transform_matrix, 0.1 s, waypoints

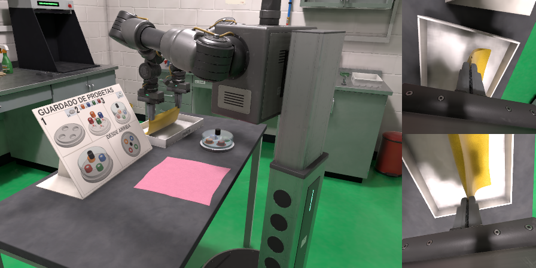R 603 -167 105, 1 0 -100, 98 21 1, 2. L 555 56 103, 0 1 -100, 98 22 0, 2. Base. Camera -444 927 532, 59 -72 -36, -77 -64 3
right matrix: -0.212 0.977 0.006 0.603 0.977 0.212 -0.002 -0.167 -0.003 0.005 -1.000 0.105; gripper: 0.002
left matrix: -0.215 0.977 0.000 0.555 0.977 0.215 0.005 0.056 0.005 0.001 -1.000 0.103; gripper: 0.002
base: 0.000 0.000 0.000

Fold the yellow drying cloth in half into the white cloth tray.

right matrix: -0.219 0.976 0.003 0.571 0.976 0.219 0.000 -0.175 -0.001 0.003 -1.000 0.079; gripper: 0.001
left matrix: -0.214 0.977 -0.002 0.524 0.977 0.214 -0.002 0.049 -0.001 -0.002 -1.000 0.078; gripper: 0.000
